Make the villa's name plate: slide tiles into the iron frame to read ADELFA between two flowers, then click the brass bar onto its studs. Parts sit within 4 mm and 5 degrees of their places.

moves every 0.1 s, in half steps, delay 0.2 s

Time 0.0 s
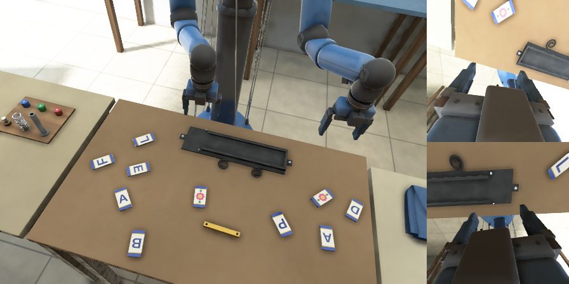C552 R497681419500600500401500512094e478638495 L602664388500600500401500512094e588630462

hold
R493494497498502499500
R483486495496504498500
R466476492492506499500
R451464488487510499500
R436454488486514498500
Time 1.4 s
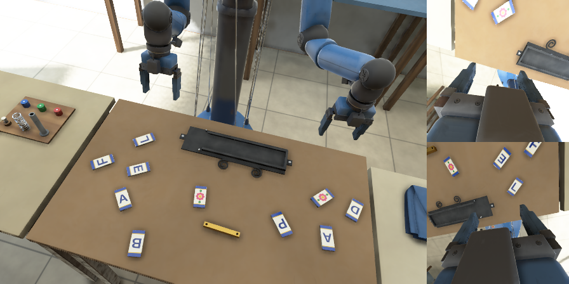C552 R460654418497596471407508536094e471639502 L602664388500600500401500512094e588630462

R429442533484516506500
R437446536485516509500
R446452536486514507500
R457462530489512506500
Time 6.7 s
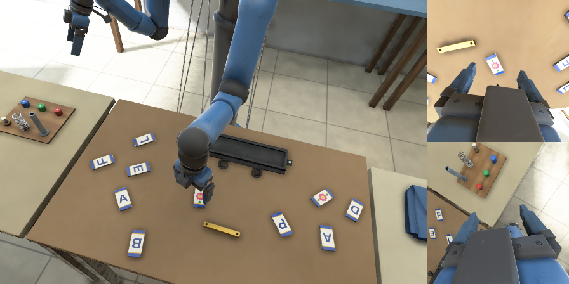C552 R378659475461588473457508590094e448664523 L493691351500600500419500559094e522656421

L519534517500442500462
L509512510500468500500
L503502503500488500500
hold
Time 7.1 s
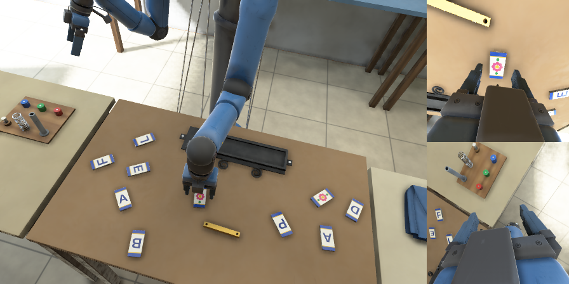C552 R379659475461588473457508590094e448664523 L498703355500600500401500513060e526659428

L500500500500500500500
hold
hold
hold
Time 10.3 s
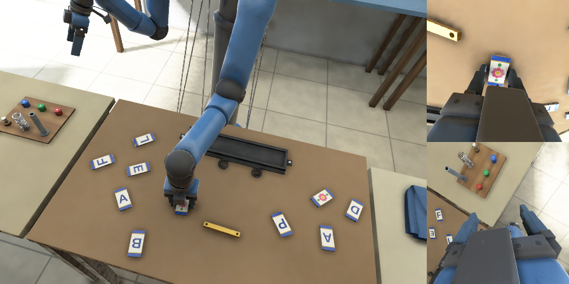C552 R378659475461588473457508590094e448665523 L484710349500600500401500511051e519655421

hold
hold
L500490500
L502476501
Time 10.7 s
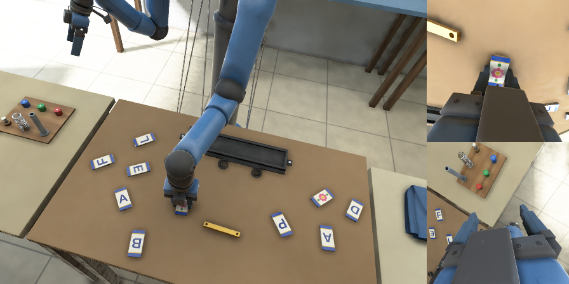C552 R378659475461588473457508590094e448665523 L484710348500600500401500511036e519655421

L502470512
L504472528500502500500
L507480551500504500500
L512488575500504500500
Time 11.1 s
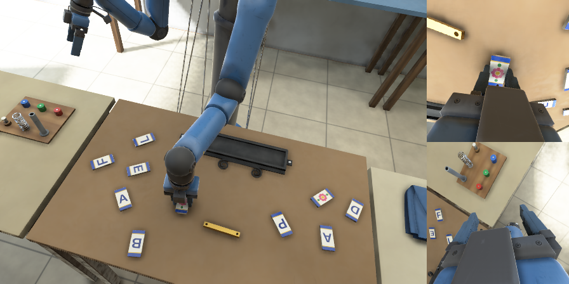C552 R378659475461588473457508590094e448665523 L484705350500600500401500511036e520656423

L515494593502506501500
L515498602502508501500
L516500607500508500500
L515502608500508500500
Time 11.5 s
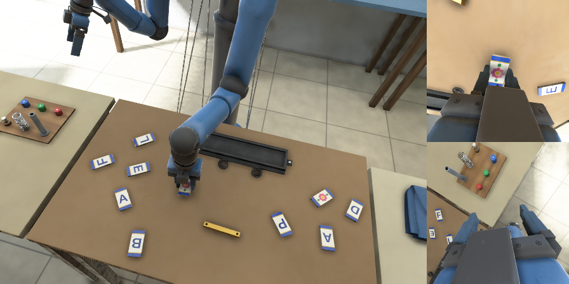C552 R378659475461588473457508590094e448665523 L487703367500600499401500515036e526662438

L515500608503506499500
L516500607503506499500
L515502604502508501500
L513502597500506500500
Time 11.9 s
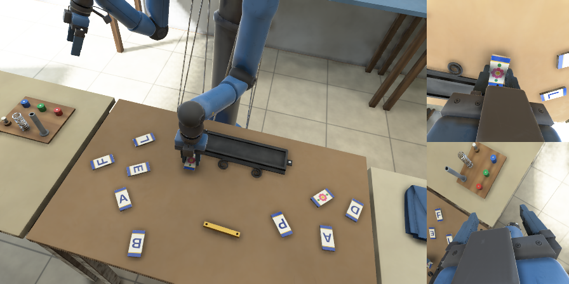C552 R378659475461588473457508590094e448665523 L490703388500600499402500520036e533665452

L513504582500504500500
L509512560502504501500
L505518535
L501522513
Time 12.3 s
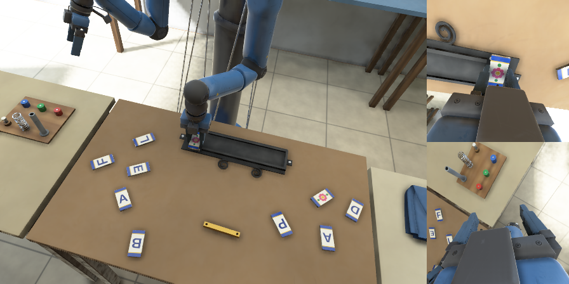C552 R378659475461588473457508590094e448664523 L493703409500600499403501524036e545664467

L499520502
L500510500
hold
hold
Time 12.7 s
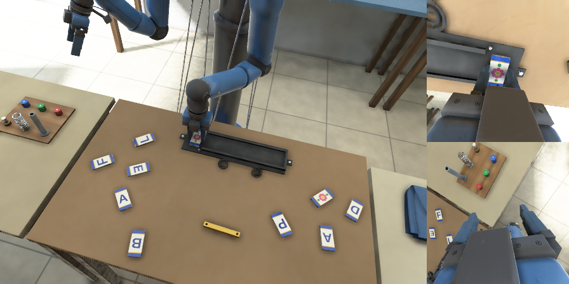C552 R378659475461588473457508590094e448665523 L493708414500600500403500525036e548664470

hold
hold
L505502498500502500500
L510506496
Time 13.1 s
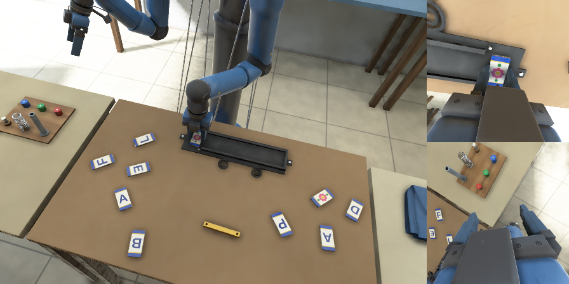C552 R379659475461588473457508590094e448665523 L494708414500600500403500525036e548664470

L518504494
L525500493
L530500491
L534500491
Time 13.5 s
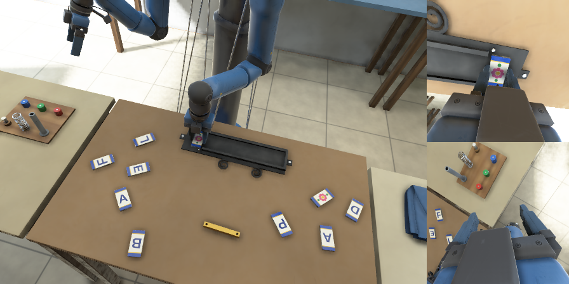C552 R378659475461588473457508590094e448665523 L496709413500600500404500526036e549663471

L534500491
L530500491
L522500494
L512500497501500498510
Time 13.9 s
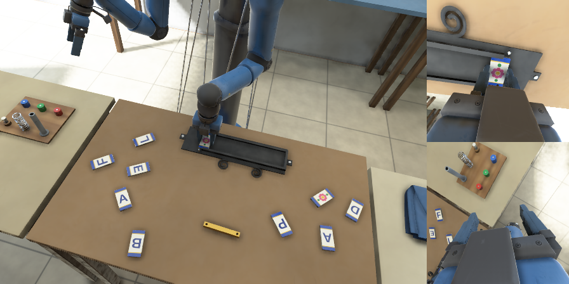C552 R378659475461588473457508590094e448664523 L504709411500600500404500526036e549663476

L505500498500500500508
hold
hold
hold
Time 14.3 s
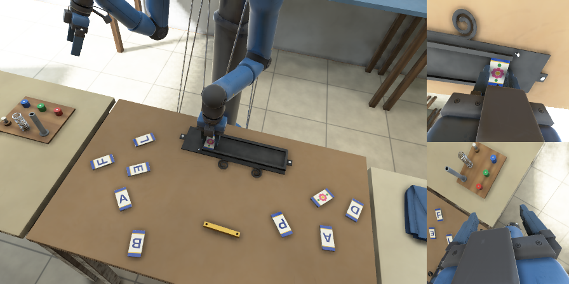C552 R378659475461588473457508590094e448665523 L506709410500600500404500526036e549662477

hold
hold
hold
L500488500500500500506
L498476499500502500500
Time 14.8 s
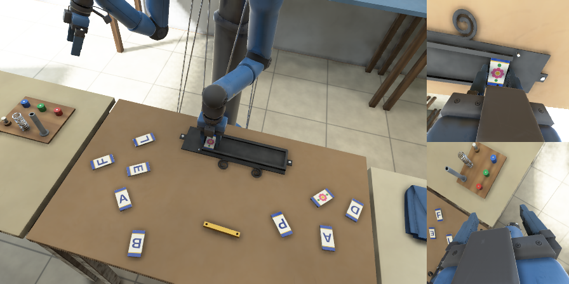C552 R378659475461588473457508590094e448665523 L506709410500600500404500526044e549662476

L484474487500516500500
L466480473501534498500
L443488454501556498500
R498500499 L426494438500574500500
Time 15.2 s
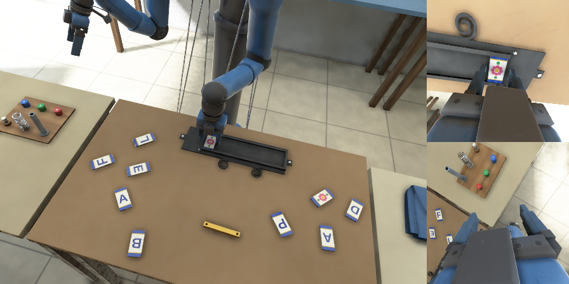C552 R379659475461588473457508590094e448665523 L504704408500600500406500535050e546664471

L414496427500586500500
L407498422500594500500
L405498421500596500500
L406498423499596502500
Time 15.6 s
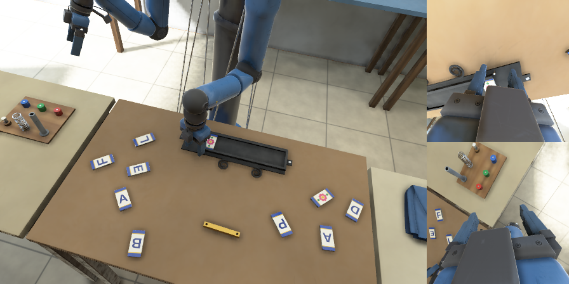C552 R378659475461588473457508590094e448664523 L487703394501600500441500580050e532665452

L406498423499596502500
L405500421499596502500
L405500421500596500500
L407500422500596500500
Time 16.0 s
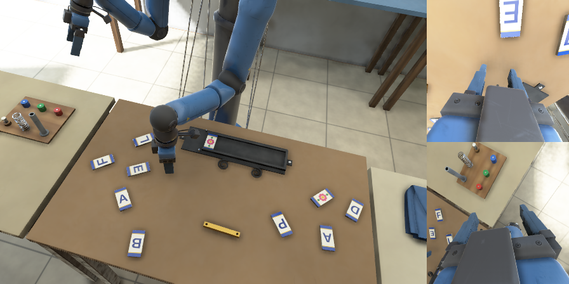C552 R378659475461588473457508590094e448664523 L469703379500600500501500600050e520661438

L412498426499590502500
L420498433499582502500
L436498447499566502500
L454500461497548501500
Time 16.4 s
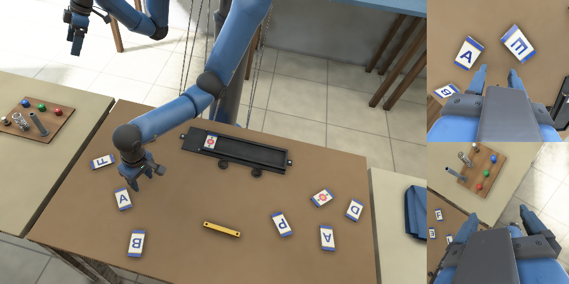C552 R378659475461588473457508590094e448664523 L448703362501600501566499575050e502648420

L473500476497530501500
L488500488499516502500
L495500496
hold
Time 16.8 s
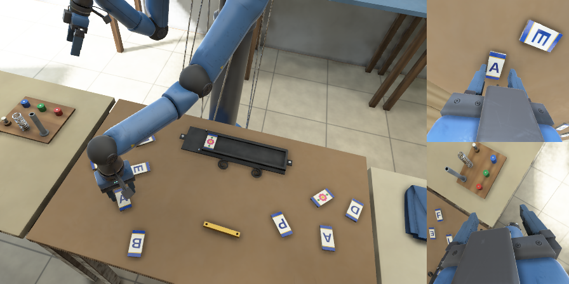C552 R378659475461588473457508590094e448664523 L437703352501600500590499543050e491635410

L500500500
hold
L500502500
L501512498
L499524497
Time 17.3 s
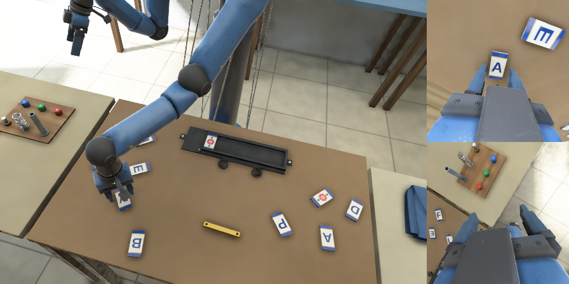C552 R378659475461588473457508590094e448664523 L437703352500600500591500542050e491635410

L499528497
L499526497
L500518500
L500508500500500500476
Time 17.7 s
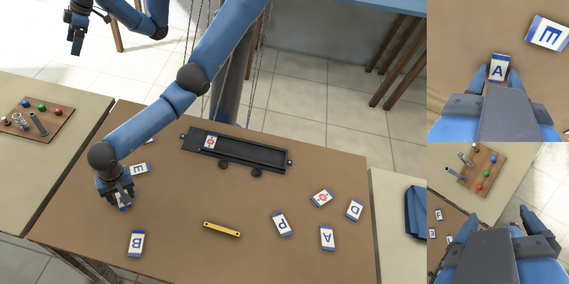C552 R378659475461588473457508590094e448664523 L436709351500600500591500542050e490633408

hold
hold
hold
hold
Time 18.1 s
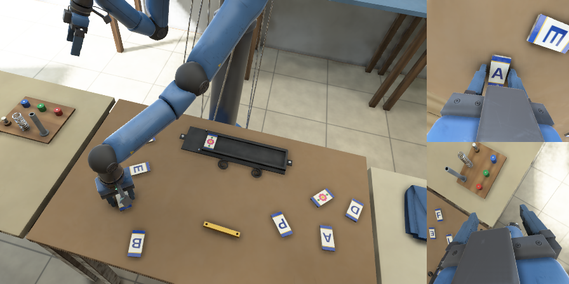C552 R378659475461588473457508590094e448664523 L436710351500600500591500542043e490632408

hold
L502496501
L502484501
L503472503500498500500
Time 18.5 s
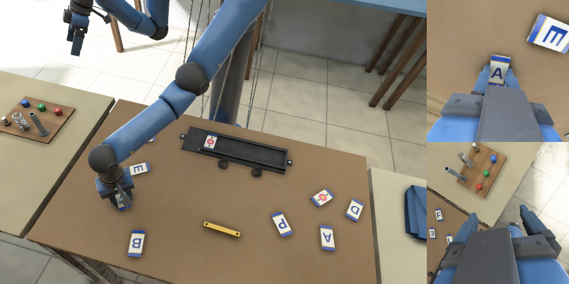C552 R378659475461588473457508590094e448664523 L436710351500600500591500542036e490632408

L513470516500484500500
L528476531500466500500
L548484551500442500500
L564492569500424500500
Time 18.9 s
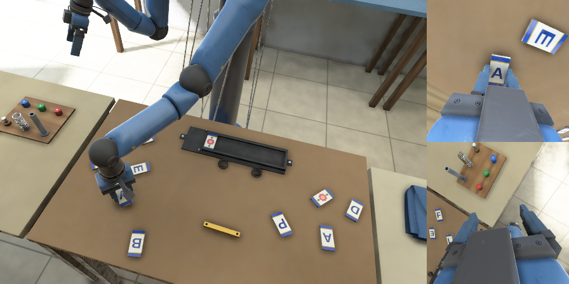C552 R378659475461588473457508590094e448664523 L438705354500600500587500550036e492637411

L575498580500412500500
L579500586503404499500
L580500588503400499500
L580502588503400499500
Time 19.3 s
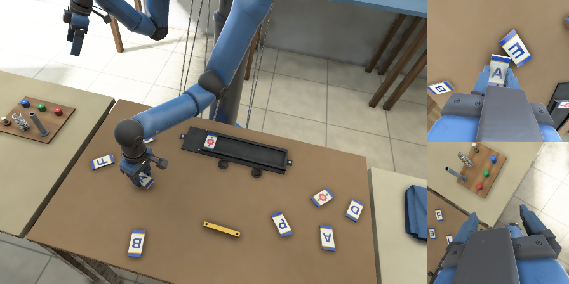C552 R378659475461588473457508590094e448664523 L452703369500600499544501590036e505652425

L582502589500400500500
L582502589500400500500
L583502587503400499500
L581500586503400499500
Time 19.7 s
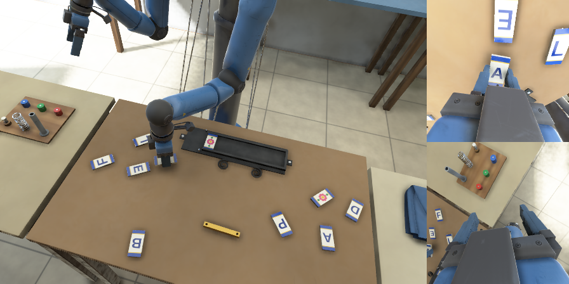C552 R378659475461588473457508590094e448664523 L472703390500600499462501593036e526663447

L576502582500406500500
L568504575500416500500
L552508557503434499500
L536514539503454499500
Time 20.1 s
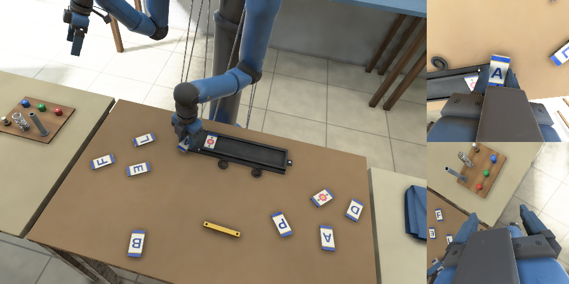C552 R378659475461588473457508590094e448664523 L489703408500600499411500546036e543665464

L518520519500476500500
L505522504
L500516500
hold
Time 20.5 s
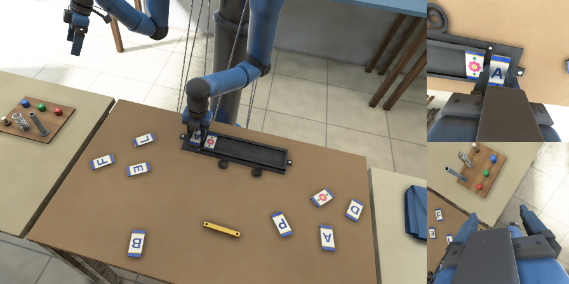C552 R378659475461588473457508590094e448664523 L493707413500600500403500526036e548664469

hold
hold
L504502500
L512504498
L519502497
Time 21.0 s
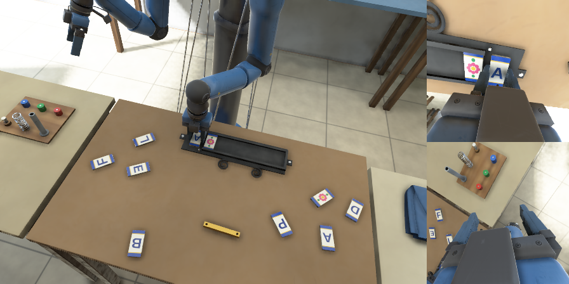C552 R378659475461588473457508590094e448664523 L494708413500600500403500526036e548664470

L524500495
L530500491
L534500491
L534500491
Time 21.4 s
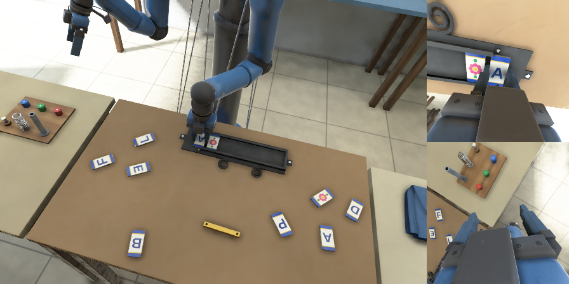C552 R378659475461588473457508590094e448664523 L498709412500600500403500526036e549663472

L529500493
L522498494
L514498497500498500510
L505500498500498500508
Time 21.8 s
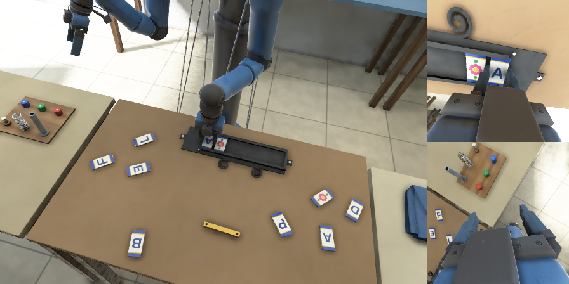C552 R378659475461588473457508590094e448664523 L505709410500600500403500526036e549663476

hold
L500500500
hold
hold
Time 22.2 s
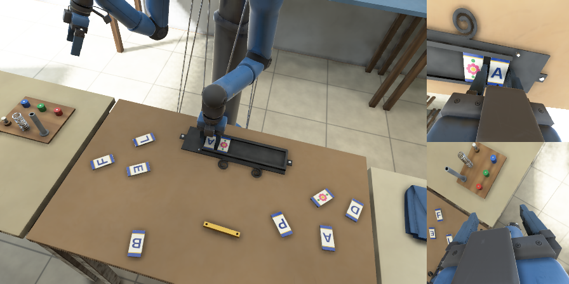C552 R378659475461588473457508590094e448664523 L506709410500600500403500525046e549662476

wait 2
L500486500500500500506
L503476499
L519474491500502500500
L539480480500504500500
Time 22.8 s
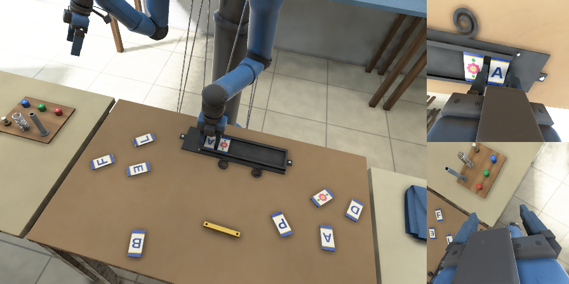C552 R378659475461588473457508590094e448664523 L506708410500600500403500525044e549662476

L565488465500506500500
L586494452501508498500
L600496444501510498500
L607498441500510500500
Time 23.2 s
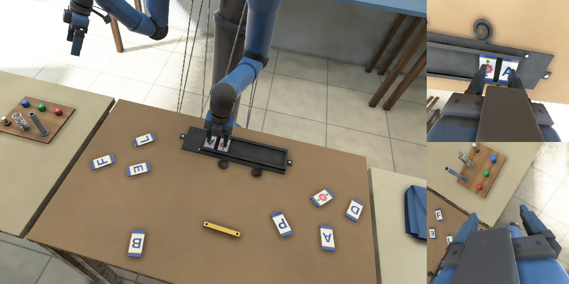C552 R378659475461588473457508590094e448664523 L514704406499600500404499528050e545663477

L612500441498510499500
L613500439499510497500
L613500439499510497500
L613500439499510497500
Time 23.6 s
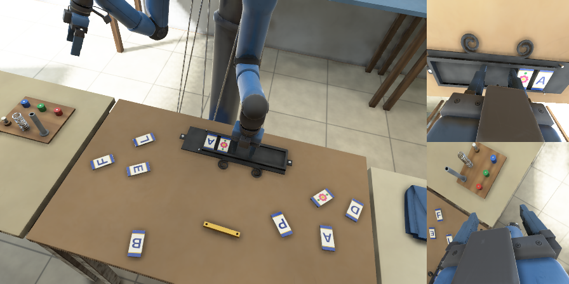C552 R378659475461588473457509590094e448664523 L540703392499600500407499536050e537665467

L613500439501510498500
L611500438501510498500
L611500438499508497500
L613500437499508497500
